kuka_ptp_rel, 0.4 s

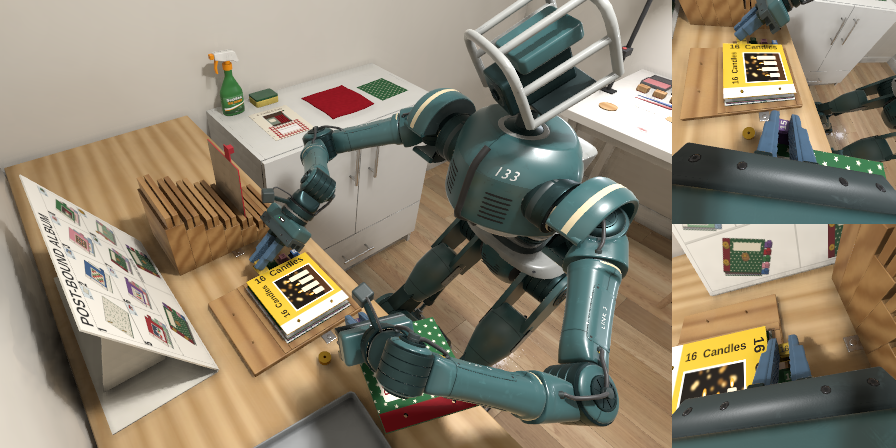R joints 64 40 -62 111 -146 78 56, 579 -146 55, 76 9 -65, 11 -99 0, 14. L joints 69 38 -48 78 -64 93 -62, 505 128 121, -18 -77 -61, -97 23 0, 14. Torso joints 256. Base. Camera 774 486 749, -39 -63 -67, -86 51 2

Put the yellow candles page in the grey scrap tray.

R: PTP_REL {A1 1.75, A2 -0.28, A3 1.03, A4 0.08, A5 1.90, A6 1.73, A7 -0.79}
R: GRIP(0.2)
L: GRIP(0.1)
